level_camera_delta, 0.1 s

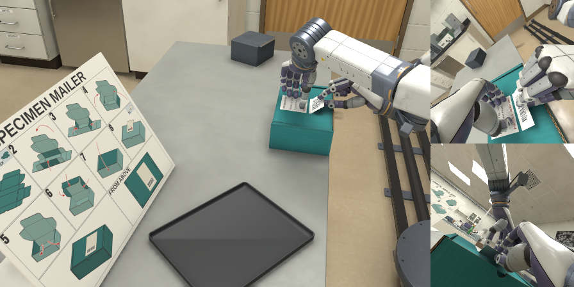R 274 497 916, -87 42 26, -40 -91 12, 0, tips 15 36 125, 17 54 125, 7 43 68, -10 41 61, -22 40 55. L 222 507 935, 0 100 0, -6 0 -100, 34, tips 15 -22 124, 21 -71 125, 4 -71 125, -13 -72 122, -28 -74 109. Base. Camera 1374, 0 57 82, 100 0 0

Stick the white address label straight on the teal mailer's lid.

R499497500500500499510t500491499i499509500m500500504r500500502l500500502 L500506500500500500499t499499500i500500500m499499501l500500500 B500500500
